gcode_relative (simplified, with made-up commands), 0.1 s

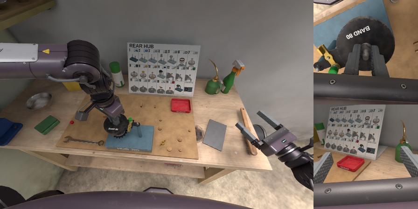R 414 -334 214, 86 51 0, 51 -86 0, 110. L 391 199 181, 0 1 -100, 49 87 0, 16. Base. Camera 130 5 623, 63 5 -78, 8 -100 0

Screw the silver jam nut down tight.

T2 G91 G1 X0.0 Y0.0 Z0.0 A0.0 B0.0 C-9.2 S9.2
